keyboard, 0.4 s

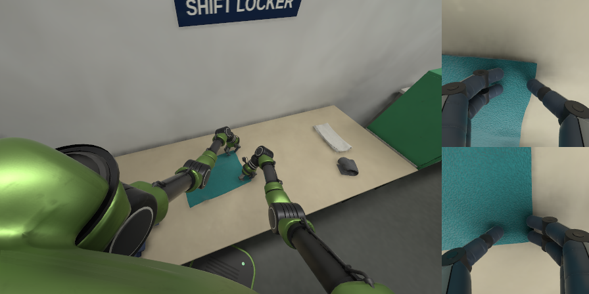R 164 867 421, 0 100 0, 91 0 41, 30, tips 0 -24 145, 12 23 146, -12 23 146. L 80 859 619, 0 100 0, 92 0 38, 30, tips 0 24 146, 12 -23 147, -12 -23 147. Base. Head 22 52. Camera 1686, 0 79 61, 100 0 0

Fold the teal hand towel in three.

R> z2 index 0 1 1 L> d1 f2
